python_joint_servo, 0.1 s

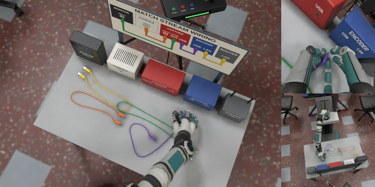R joints 20 47 98 107 24 -23, 763 -151 31, 73 15 -67, -2 -97 -24, 29, tips 0 -22 147, 21 -7 147, 13 18 146, -13 18 147, -29 -8 147. Torso joints 664. Base. Camera 387 -98 1403, 27 13 -95, 43 -90 0
arm.servo_j([0.350, 0.812, 1.703, 1.874, 0.423, -0.399])
arm.gripper.move(0.029)
arm.move_thumb(0.000, -0.022, 0.147)
arm.move_index(0.021, -0.007, 0.147)
arm.move_middle(0.013, 0.018, 0.146)
arm.move_ring(-0.013, 0.018, 0.147)
arm.move_little(-0.029, -0.008, 0.147)
torso.move(0.664)
base.move(0.000, 0.000, 0.000)

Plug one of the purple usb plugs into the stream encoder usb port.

arm.servo_j([0.353, 0.793, 1.718, 1.862, 0.424, -0.390])
arm.gripper.move(0.032)
arm.move_thumb(0.000, -0.024, 0.147)
arm.move_index(0.022, -0.007, 0.147)
arm.move_middle(0.014, 0.020, 0.146)
arm.move_ring(-0.014, 0.020, 0.146)
arm.move_little(-0.035, -0.009, 0.147)
